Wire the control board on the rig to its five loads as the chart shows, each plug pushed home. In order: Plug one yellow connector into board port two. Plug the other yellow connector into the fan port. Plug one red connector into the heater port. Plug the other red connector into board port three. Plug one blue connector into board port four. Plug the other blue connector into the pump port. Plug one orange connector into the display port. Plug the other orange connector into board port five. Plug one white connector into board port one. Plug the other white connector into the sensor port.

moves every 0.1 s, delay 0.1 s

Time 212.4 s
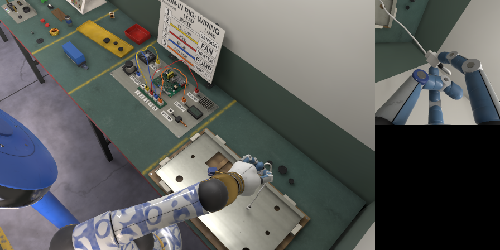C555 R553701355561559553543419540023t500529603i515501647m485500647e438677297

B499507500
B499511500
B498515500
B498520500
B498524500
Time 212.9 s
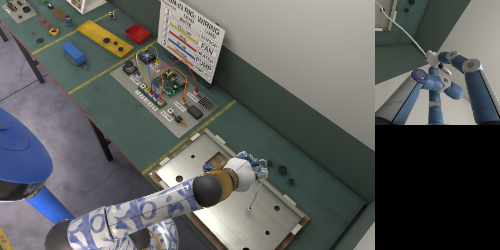C555 R549701359561559553543419540023t500529603i515501647m485500647e435677300

B498528500
B497531500
B496535501
B496538501
B496541500
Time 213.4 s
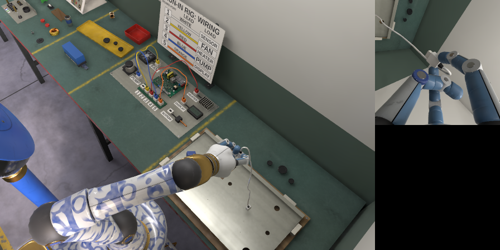C555 R537701370561559553543419540023t500529603i515501647m485500647e423677310

B496544500
B495546500
B495548500
B495550500
B495552501
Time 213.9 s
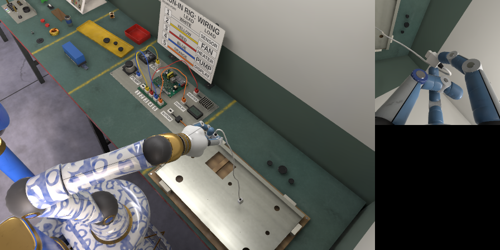C555 R519701385561559553543419540023t500529603i515501647m485500647e406677325

B495553501
B495553500
B494553500
B494553500
B495553501
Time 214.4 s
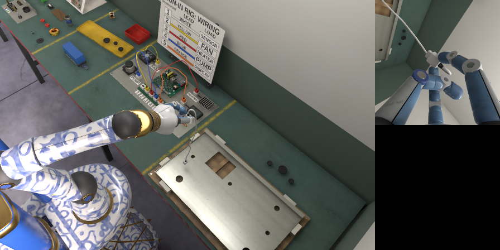C555 R497701404561559553543419541023t500529603i515501647m485500647e385677343

B495552501
B495550500
B495549500
B495547500
B495545500
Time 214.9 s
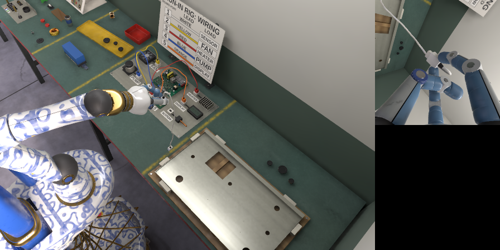C555 R477701422561559553543419541023t500529603i515501647m485500647e365677361

B496542500
B496539501
B497536501
B497533500
B497529500
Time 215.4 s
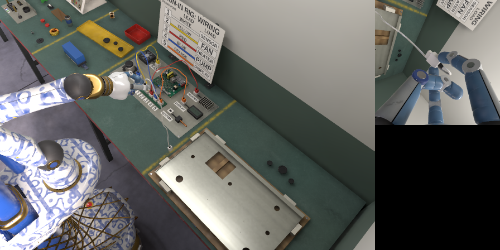C555 R462701435561559553543419541023t500529603i515501647m485500647e348677375

B497525500
B498521500
B498517500
B499513500
B499509500
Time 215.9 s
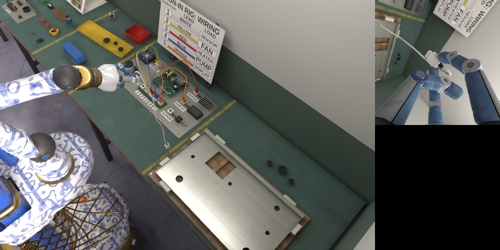C555 R452701443561559553543419541023t500529603i515501647m485500647e338677383

hold
hold
hold
hold
hold
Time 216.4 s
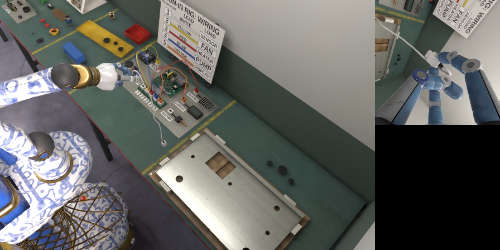C555 R451701444561559553543419541023t500529603i515501647m485500647e337677385

hold
hold
hold
hold
hold
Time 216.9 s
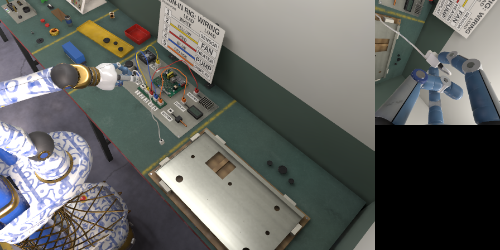C555 R451701444561559553543419541023t500529603i515501647m485500647e337677385

hold
hold
hold
hold
hold
